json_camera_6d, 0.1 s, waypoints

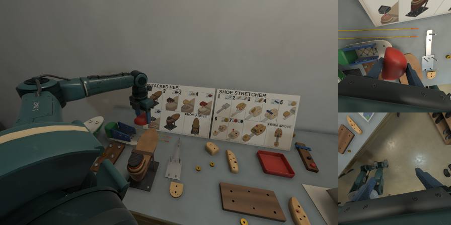R 455 257 -48, 0 83 56, 73 38 -56, 110. L -128 33 669, 0 83 56, 82 32 -48, 58. Base. Head 43 34. Camera 586, 0 -83 -56
{"right": {"position": [0.455, 0.257, -0.048], "rotation": [0.681, -0.413, 0.605, 0.732, 0.385, -0.562], "gripper": 0.110}, "left": {"position": [-0.128, 0.033, 0.669], "rotation": [0.574, -0.460, 0.678, 0.819, 0.319, -0.477], "gripper": 0.058}, "base": [0.000, 0.000, 0.000], "head": [0.749, 0.600]}

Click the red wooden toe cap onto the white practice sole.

{"right": {"position": [0.455, 0.257, -0.048], "rotation": [0.681, -0.413, 0.605, 0.732, 0.384, -0.562], "gripper": 0.110}, "left": {"position": [-0.151, 0.027, 0.679], "rotation": [0.429, -0.505, 0.749, 0.903, 0.244, -0.353], "gripper": 0.048}, "base": [0.000, 0.000, 0.000], "head": [0.749, 0.600]}
